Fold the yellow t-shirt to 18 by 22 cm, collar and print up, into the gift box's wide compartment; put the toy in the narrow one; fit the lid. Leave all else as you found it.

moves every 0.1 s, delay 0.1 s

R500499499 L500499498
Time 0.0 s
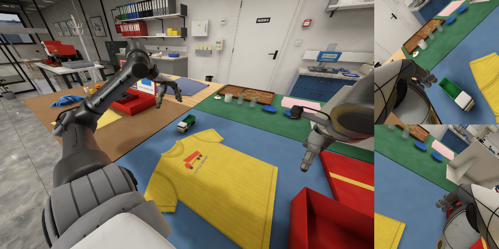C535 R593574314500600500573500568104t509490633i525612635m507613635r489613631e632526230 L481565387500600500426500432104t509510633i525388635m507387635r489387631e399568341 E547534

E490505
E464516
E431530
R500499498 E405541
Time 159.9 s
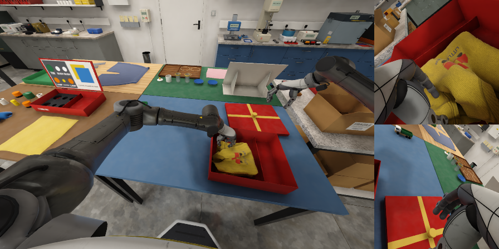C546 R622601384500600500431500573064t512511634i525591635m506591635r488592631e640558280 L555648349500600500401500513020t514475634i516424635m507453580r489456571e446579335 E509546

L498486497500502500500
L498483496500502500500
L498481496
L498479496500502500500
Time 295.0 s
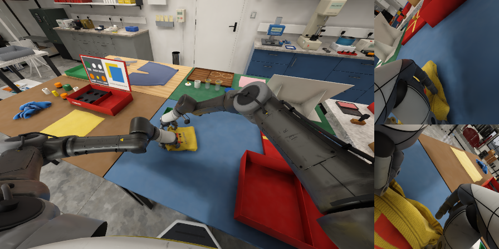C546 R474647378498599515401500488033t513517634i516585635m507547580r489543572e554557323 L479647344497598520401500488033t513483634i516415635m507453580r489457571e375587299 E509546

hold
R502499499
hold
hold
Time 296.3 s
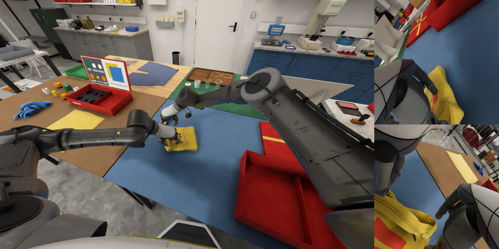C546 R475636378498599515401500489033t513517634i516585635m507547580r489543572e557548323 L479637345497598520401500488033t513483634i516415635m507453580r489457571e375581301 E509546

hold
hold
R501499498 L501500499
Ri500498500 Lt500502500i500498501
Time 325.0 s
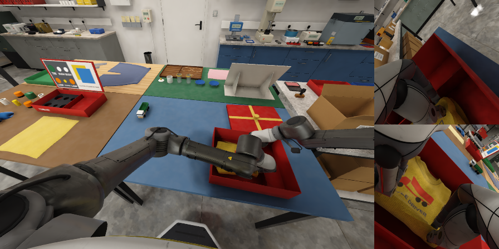C546 R588644343503599515402500520000t516538635i518555636m507548567r488547560e644540274 L584645311504598520402500519000t517461634i518443636m507451568r489454560e471601321 E509546

Rt504534485 Lt503471487
Rt504534485 Lt503471487
Rt504534485 Lt503471487
Rt504534485 Lt503471487
Rt504534485 Lt503471487
R499499500t504534485 Lt503471487
R499500501t504534485 L498500500500501500500t503471487
R498501502500501500500t504534485 L497501502t503471487
R498502503500502500500t504534485 L497502504499502500500t503471487
R499502503500502500500t504534485 L497502504t503471487
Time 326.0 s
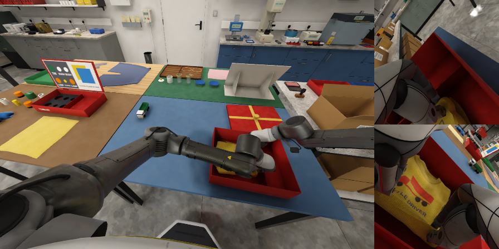C546 R588645344503599514402500521000t516538635i518555636m507548567r488547560e644541275 L583645312504598519402500520000t517461634i518443636m507451568r489454560e471601321 E509546

R499501503500502500500t504534485 L497501504500502500500t503471487
R499501504t504534485 L496501504500503500500t503471487
R499501504500502499500t504534485 L496501505t503471487
R499501504t504534485 L497501505500502500500t503471487
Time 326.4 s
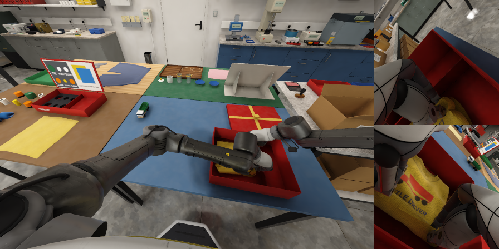C546 R588646346504599514403500524000t516538635i518555636m507548567r488547560e643542277 L582646315505598519403500524000t517461634i518443636m507451568r489454560e469600323 E509546

R499501504501502500500t504534485 L498501504500502500500t503471487
R500501505501502500500t504534485 L498501505500502500500t503471487
R500500505500502500500t504534485 L497500505500502500500t503471487
R499499505500502500500t504534485 L497500505500502500500t503471487
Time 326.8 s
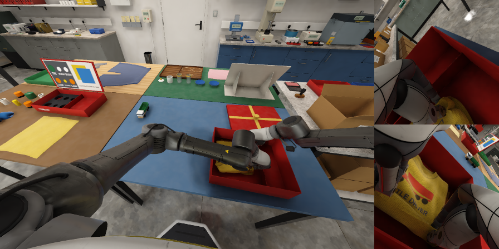C546 R589647348504599514404500526000t516538635i518555636m507548567r488547560e642543277 L582647317505598518404500527000t517461634i518443636m507451568r489454560e468599323 E509546

R499500504t504534485 L498500505t503471487
R500500503500501500500t504534485 L498500504500501500500t503471487
R500499502500502500500t504534485 L498500503t503471487
R500498501t504534485 L499499501500501500500t503471487
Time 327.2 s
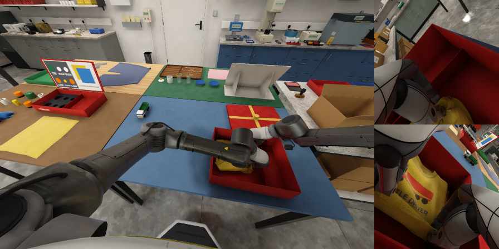C546 R589648350504599514404500529000t516538635i518555636m507548567r488547560e642543279 L581648319505598518404500528000t517461634i518443636m507451568r489454560e468598324 E509546

Rt504534485 L499499500t503471487
Rt504534485 Lt503471487
Rt504534485 Lt503471487
Rt504534485 Lt503471487
Rt504534485 Lt503471487
Rt504534485 Lt503471487
Rt504534485 Lt503471487
Rt504534485 Lt503471487
Rt504534485 Lt503471487
Rt504534485 Lt503471487
Rt504534485 Lt503471487
Rt504534485 Lt503471487
Rt504534485 Lt503471487
Rt504534485 Lt503471487
Rt504534485 Lt503471487
Rt504534485 Lt503471487
Rt504534485 Lt503471487
Rt504534485 Lt503471487
Rt504534485 Lt503471487
Rt504534485 Lt503471487
Rt504534485 Lt503471487
Rt504534485 Lt503471487
Rt504534485 Lt503471487
Rt504534485 Lt503471487
Rt504534485 Lt503471487
Rt504534485 Lt503471487
Rt504534485 Lt503471487
Rt504534485 Lt503471487
Rt504534485 L499499499t503471487
R499499500500498500500t504534485 L501498499501499500500t503471487
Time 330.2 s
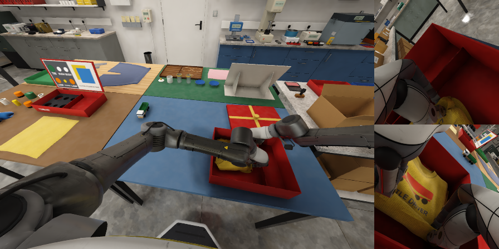C546 R589647350504599514404500529000t516538635i518555636m507548567r488547560e642543279 L581648319505598518404500529000t517461634i518443636m507451568r489454560e468597325 E509546

R499499500501497499500t504534485 L502498499501497500500t503471487
R500498500501496499500t504534485 L503498499500496499500t503471487
R500497500500495500500t504534485 L504498499500496499500t503471487
R499497500500495500500t504534485 L505498498501496500500t503471487
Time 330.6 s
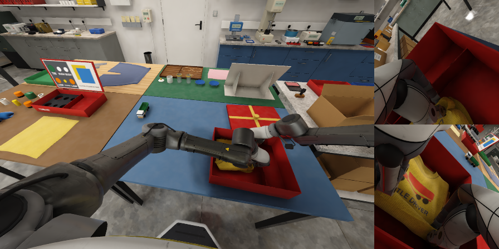C546 R589647350504599515403500523000t516538635i518555636m507548567r488547560e641543279 L583647319505598519403500524000t517461634i518443636m507451568r489454560e469599323 E509546

R499498499500496500500t504534485 L505498498501496500500t503471487
R500498499500496500500t504534485 L504498498501496500500t503471487
R500499499500497500500t504534485 L502498499501497500500t503471487
R499499500t504534485 L501498499t503471487
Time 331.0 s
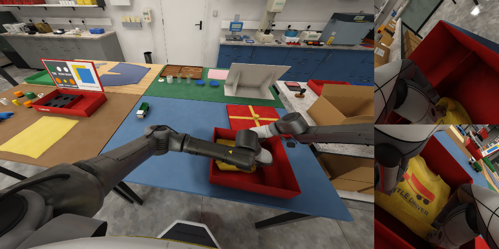C546 R589647351503599515402500518000t516538635i518555636m507548567r488547560e641544280 L585647319503598520402500519000t517461634i518443636m507451568r489454560e471600322 E509546

Rt504534485 L500499499500499499500t503471487
Rt504534485 L499499499t503471487
Rt504534485 Lt503471487
Rt504534485 Lt503471487
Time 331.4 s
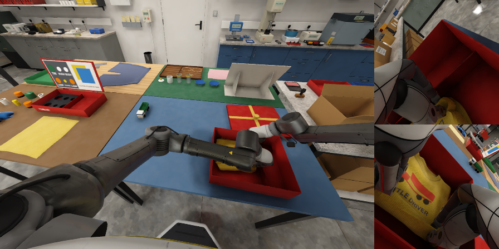C546 R589647351503599515402500517000t516538635i518555636m507548567r488547560e641544280 L586647319504598520401500517000t517461634i518443636m507451568r489454560e472600321 E509546

Rt504534485 Lt503471487
Rt504534485 Lt503471487
Rt503529488i505473487m500500502r500499501 Lt503475490i506528487m500500501r500500501
Rt501514494i501491495m500499506r501498505 Lt501489496i502510495m500501506r500502505
Rt500498499i499510500m500501508r501497510 Lt499504500i499492500m500502509r500500507
Rt499493499i498517501m500499510 Lt498509500i498484500m500500507r500502509
Rt498491500i498515500r500499506 Lt498510501i498487499m500500502r500502507
Rt499493500 Lt499507501i499492499m500500502
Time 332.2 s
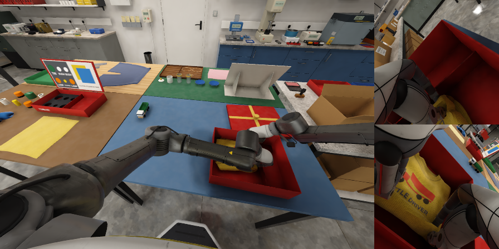C546 R589647351503599515402500518004t516536634i517564636m507548576r489544569e641544280 L586647319504598520401500517004t516464634i517435636m507453576r489455567e472600321 E509546

Rt500498500i500501499 Lt500502500i500499499m500500502
Li500501500
Rt500501500 Lt500499500m500500502
Lt501495500i501502500r500500499
Rt500504499i500497499r500500499 Lt501491498i501506498m500500499r500500497
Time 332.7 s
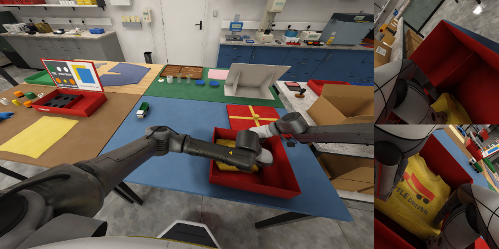C546 R589647351503599515402500518013t515530634i516571635m507547580r489544571e641544280 L586647319504598520402500517013t515470634i516428635m507452578r489457571e472600321 E509546

Rt501507499i501494499m500500497r500500497 Lt501490498i501507498m500500496
Rt501507499i501494499 Lt499504501i499499501m500500502r500500501
Rt500506499m500500496r500500497 Lm500500502
Rt499495501i499505501m499500502r500500503 Lt499507501
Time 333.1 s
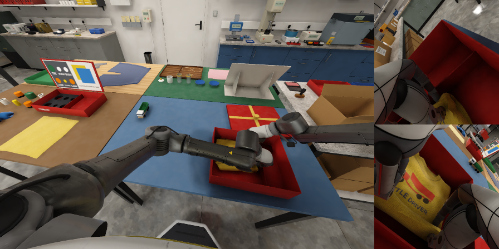C546 R589647351503599515402500518004t516536633i517566634m507547577r489544569e641544280 L586647319504598520402500517003t517462633i517433634m507453577r489457569e472600321 E509546

Rr500500503 Lm499500501
hold
Rm500500502
hold
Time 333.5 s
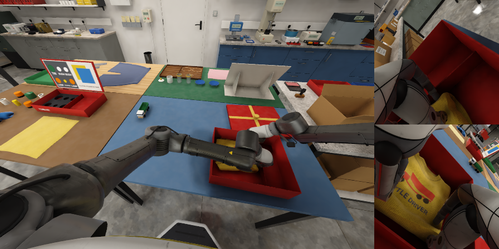C546 R589647351503599515402500518011t515531634i517570635m506547580r489544571e641544280 L586647319504598520402500517012t515469634i516429636m506453580r489457571e472600321 E509546

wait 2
R499496499 L499492499
R499494499 L499485499
R499492499 L499479499
R499490498 L498476499
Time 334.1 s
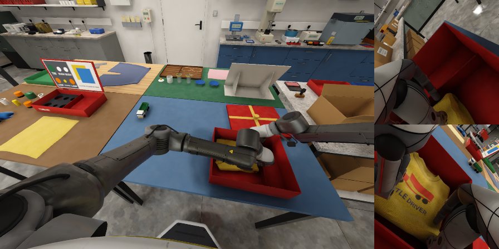C546 R589646351503599515402500518011t515531634i517571635m507547581r489544571e641543280 L586643319504598520402501517012t515469634i516429636m506453580r489457571e472599322 E509546

R499487499 L497474499
R498485499 L494474499
R498485499 L485475500
R499485499 L475477501
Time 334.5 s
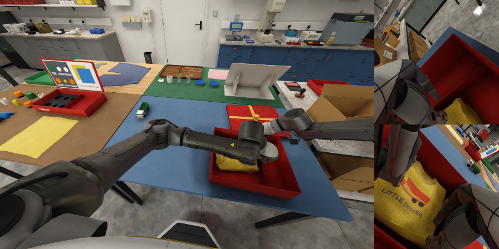C546 R589641351503599515402500518011t515531634i517571635m507547581r489544571e641539279 L584633319504598520402501517012t515469634i516429636m506453580r489457571e471594325 E509546

R499484500 L464480501
R499484499 L458482502
R499484498 L456485502e462491511
R499485496 L457487502
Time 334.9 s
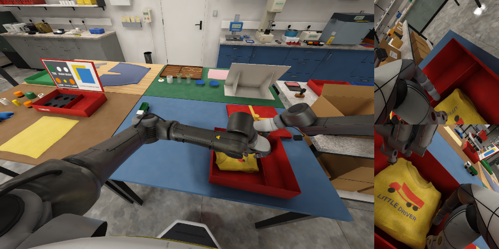C546 R589633350503599515402500518011t515531634i517571635m507547581r489544571e642534276 L568623320505598521402501517012t515469634i516429636m506453580r489457571e455590331 E509546

R499485495 L460489502499499501500
R499485493 L462491502499497501500
R500485492 L462492503499497501500
R500486492 L462492503499497501500
